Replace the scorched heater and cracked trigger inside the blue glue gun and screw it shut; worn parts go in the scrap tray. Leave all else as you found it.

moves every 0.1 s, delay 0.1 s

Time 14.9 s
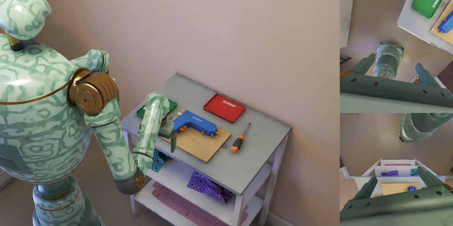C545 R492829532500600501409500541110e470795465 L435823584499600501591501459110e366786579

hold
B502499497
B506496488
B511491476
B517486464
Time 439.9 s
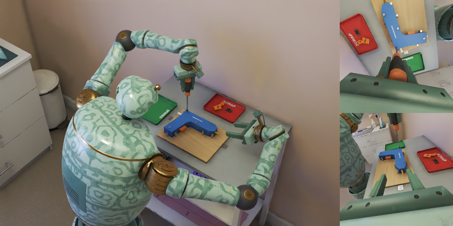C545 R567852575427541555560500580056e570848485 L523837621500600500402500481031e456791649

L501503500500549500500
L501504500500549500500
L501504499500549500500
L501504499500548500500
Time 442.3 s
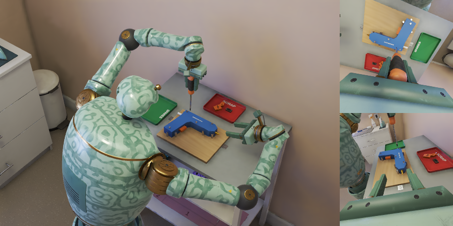C545 R567852575427541555560500580056e570848485 L529829610499600500409500542031e464785639

L513504473500467500500
L507505486500469500500
L502504495500480500500
hold
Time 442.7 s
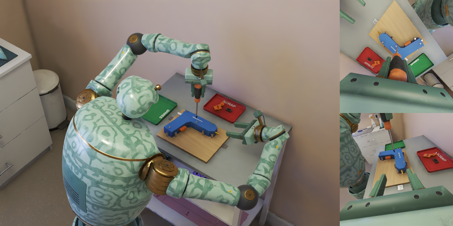C545 R567852575427541555560500580056e570848485 L533831602500600500400500502031e469786635

hold
hold
L498502500500478500500
L497504500500456500500
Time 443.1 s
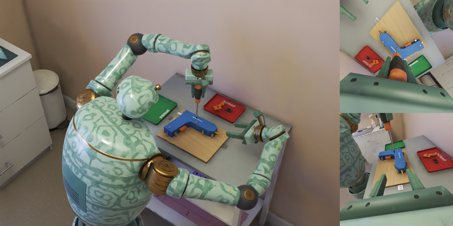C545 R567852575427541555560500580056e570848485 L533831602500600500400500490031e469787636

L497505500500447500500
L497505500500446500500
L498506499500446501500
L498506499500450501500
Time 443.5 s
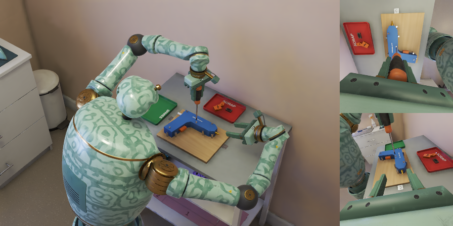C545 R567852575427541555560500580056e570848485 L532834602500600500436500423031e469790638

L499509499500468500500
L499510499500491500500
L500507500500521500500
L500504501500545500500
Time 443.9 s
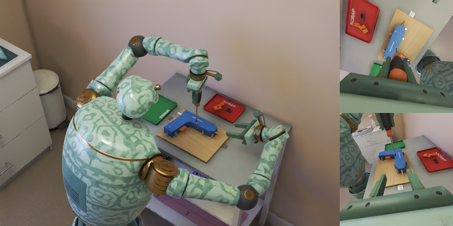C545 R567852575427541555560500580056e570847485 L532836602500600500449500414031e470791639

L501504501500557500500
L501504501500559500500
L502504500500560500500
L502504500500560500500
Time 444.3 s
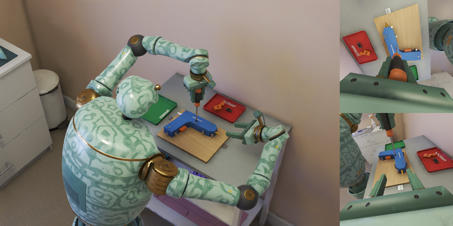C545 R567853575427541555560500580056e570848485 L533836603500600500402500479031e469790638

L502504500500560500500
L501504500500560500500
L501504499500560500500
L501504499500560500500
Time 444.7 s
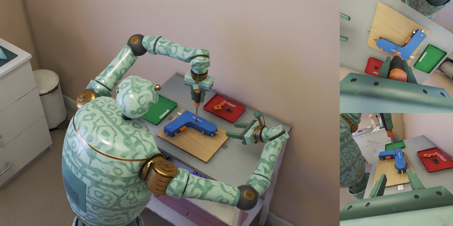C545 R567852575427541555560500580056e570848485 L533837603500600500419500559031e469788637

L501504498500560500500
L501504498499560500500
L500504498499560500500
L500504498499560500500
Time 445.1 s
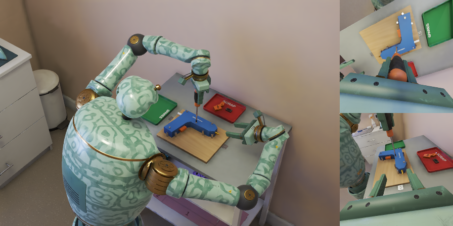C545 R567852575427541555560500580056e570848485 L534837602500600500491500600031e470787636

L499504497500560500500
L499504498500560500500
L499504498499560500500
L498504499499560500500
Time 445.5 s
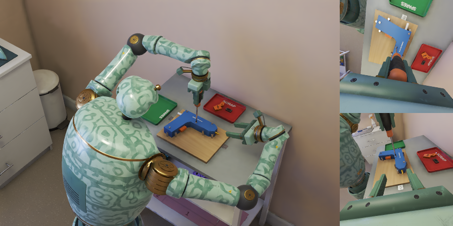C545 R567852575427541555560500580056e570848485 L534837601500600500569500572031e469786635

L498504498499560500500
L498504499500560500500
L498504499500560500500
L498504500499560500500
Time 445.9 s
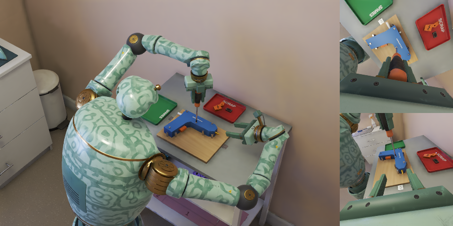C545 R567852575427541555560500580056e570848485 L533837601500600501600500496030e469786635

L498504500499560500500
L498504501499560500500
L498504501500560500500
L498504501500556500500
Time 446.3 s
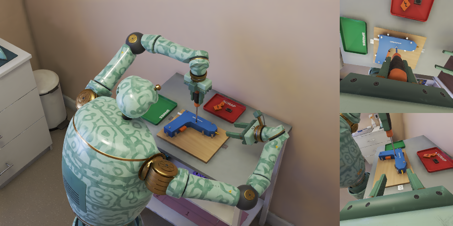C545 R567852575427541555560500580056e570848485 L532837601500600500563500422030e468785636

L499504501500536500500
L499504500499515501500
L500504500
hold
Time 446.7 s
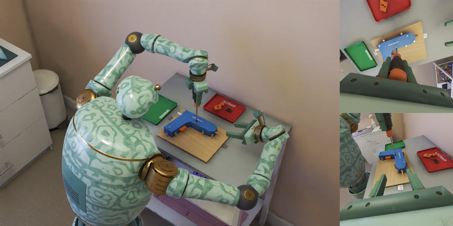C545 R567852575427541555560500580056e570848485 L532837601500600500535500406030e468785636

L499503500
L499498500
L499494499500497500500
L500493498500476500500
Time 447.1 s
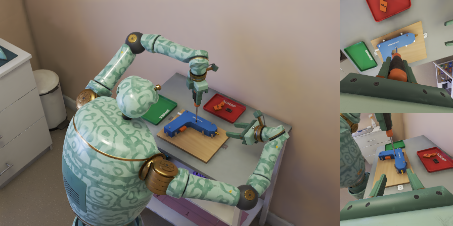C545 R567853576427541555560500580056e570848485 L532836601500600500536500407030e468785635

L500496498500454500500
L501499499500443500500
L502500499500441500500
L502499499500440500500
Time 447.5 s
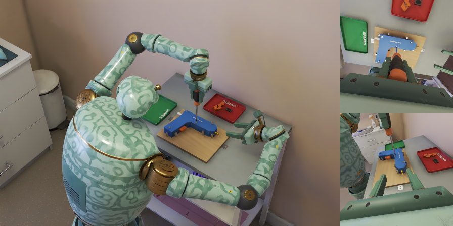C545 R567852575427541555560500580056e570848485 L533835601500600500590500456030e468784635

L501499499500440500500
L501499500500440500500
L501499500500440500500
L501499500500440500500
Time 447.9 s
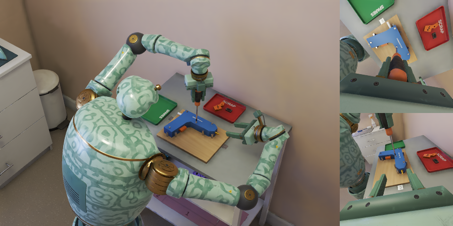C545 R567852575427541555560500580056e570848485 L533835601500600500592500540030e469785635

L501499501500440500500
L501500502500440501500
L500500502500441501500
L500500502501441500500
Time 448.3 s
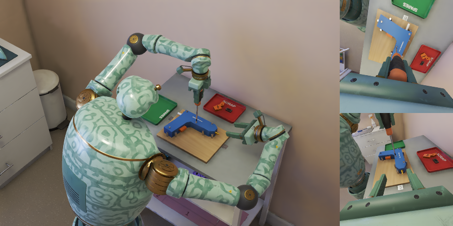C545 R567853575427541555560500580056e570848485 L534835602500600500529500596030e469786635

L499499502501440500500
L498499501500440500500
L498499501500440500500
L498499501500440501500
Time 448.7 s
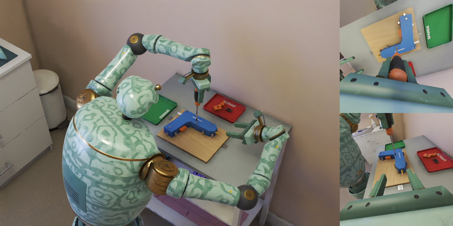C545 R567852575427541555560500580056e570848485 L534835602500600500446500584030e469786636

L498499501500440501500
L498499501500440500500
L497500500500440500500
L497501500500440500500
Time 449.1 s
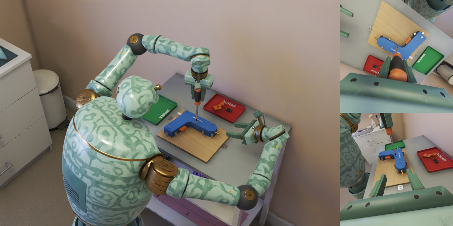C545 R567852575427541555560500580056e570848485 L533835603500600500401500513030e469787637

L497502499500444501500
L498505499500464501500
L499507499500490500500
L500505500500522500500
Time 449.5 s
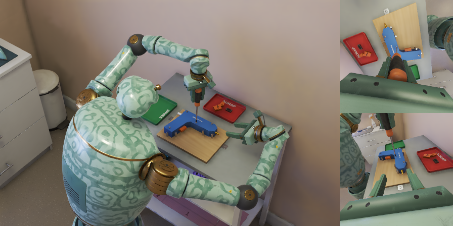C545 R567852575427541555560500580056e570848485 L532837603500600500407500462031e469789638

L501504500500546500500
L502504500500558500500
L502504500500561500500
L502504499500561500500
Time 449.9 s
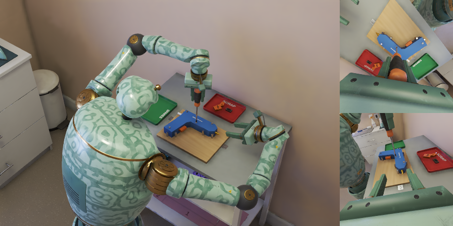C545 R567852575427541555560500580056e570848485 L533837603500600500406500534030e469788637

L501504499500561500500
L501504498500561500500
L501504498499561500500
L501504498499561500500
